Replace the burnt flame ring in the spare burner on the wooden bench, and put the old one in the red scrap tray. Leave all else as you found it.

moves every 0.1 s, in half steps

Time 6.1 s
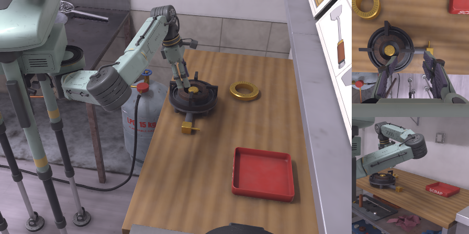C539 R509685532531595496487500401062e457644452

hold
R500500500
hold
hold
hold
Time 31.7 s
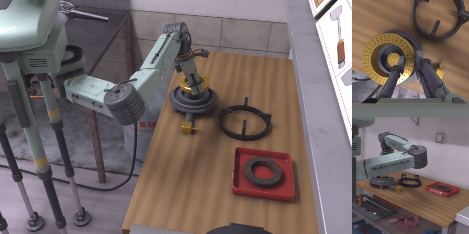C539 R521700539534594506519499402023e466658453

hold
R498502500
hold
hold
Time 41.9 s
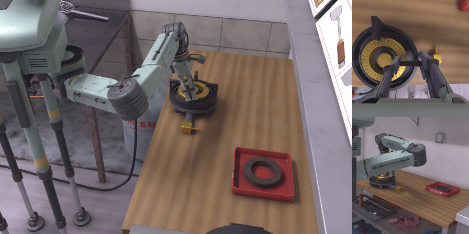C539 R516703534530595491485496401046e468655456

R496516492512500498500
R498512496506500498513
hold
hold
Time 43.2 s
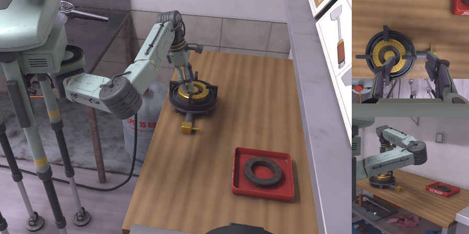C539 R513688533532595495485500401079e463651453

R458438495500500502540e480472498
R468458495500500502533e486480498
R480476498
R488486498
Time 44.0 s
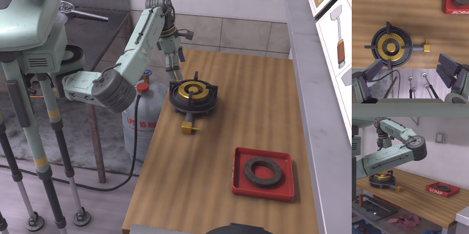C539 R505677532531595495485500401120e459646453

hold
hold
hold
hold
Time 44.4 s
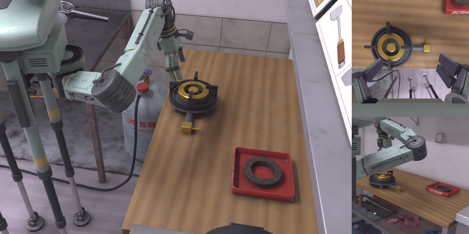C539 R505677532531595495485500401120e459646453

hold
hold
hold
hold
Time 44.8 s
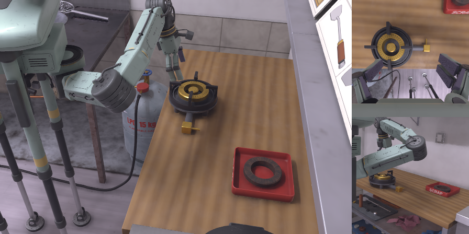C539 R505677532531595495485500401120e459646453

done
